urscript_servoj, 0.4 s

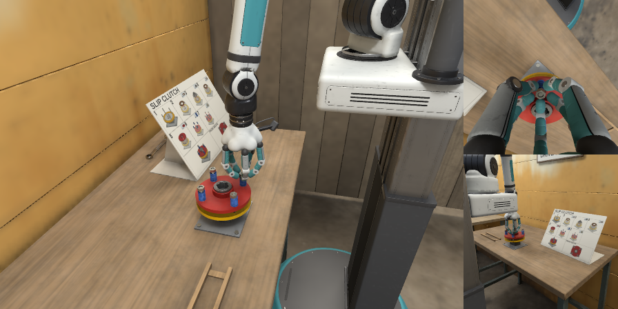R joints -37 36 133 0 10 -42, 342 215 130, 0 0 -100, 19 98 0, 23, tips 0 -20 147, 19 -6 147, 11 16 147, -12 16 147, -19 -6 146. Torso joints 893. Base. Camera 146 864 591, 28 -81 -51, -95 -30 -4
servoj([-0.6478, 0.6304, 2.3271, 0.0067, 0.1829, -0.7390])
rq_move(218)
set_thumb([0.000, -0.020, 0.147])
set_index([0.019, -0.006, 0.147])
set_middle([0.011, 0.016, 0.147])
set_ring([-0.012, 0.016, 0.147])
set_little([-0.019, -0.006, 0.146])
set_torso([0.893])
set_base([0.000, 0.000, 0.0000])

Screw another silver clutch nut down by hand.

servoj([-0.6480, 0.6299, 2.3259, 0.0028, 0.1860, -1.5798])
rq_move(217)
